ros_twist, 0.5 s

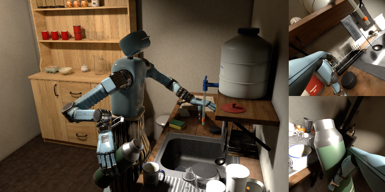R 182 -599 102, 18 16 -97, 36 -93 -9, 89, tips 16 34 129, 25 140 128, 7 140 129, -12 138 122, -27 149 107. L 559 36 93, 30 -9 -95, -91 28 -31, 108, tips 16 -23 126, 25 -155 127, 6 -155 127, -11 -156 122, -28 -156 103. Camera 615 -1447 795, -30 89 -35, 95 30 -3

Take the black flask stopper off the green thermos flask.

right_twist: {linear: {x: -0.006, y: 0.005, z: 0.008}, angular: {x: -0.04, y: 0.11, z: -0.04}}
right_gripper: {position: 0.074}
right_thumb: {thumb_x: 0.000, thumb_y: 0.000, thumb_z: 0.000}
right_index: {index_x: -0.001, index_y: -0.002, index_z: 0.000}
right_middle: {middle_x: -0.002, middle_y: -0.003, middle_z: -0.002}
right_ring: {ring_x: 0.002, ring_y: -0.002, ring_z: 0.002}
right_little: {little_x: 0.000, little_y: 0.000, little_z: 0.000}
left_twist: {linear: {x: 0.000, y: 0.000, z: 0.000}, angular: {x: 0.00, y: 0.00, z: 0.00}}
left_gripper: {position: 0.108}
left_thumb: {thumb_x: 0.000, thumb_y: 0.000, thumb_z: 0.000}
left_index: {index_x: 0.000, index_y: 0.000, index_z: 0.000}
left_middle: {middle_x: 0.000, middle_y: 0.000, middle_z: 0.000}
left_ring: {ring_x: 0.000, ring_y: 0.000, ring_z: 0.000}
left_little: {little_x: 0.000, little_y: 0.000, little_z: 0.000}
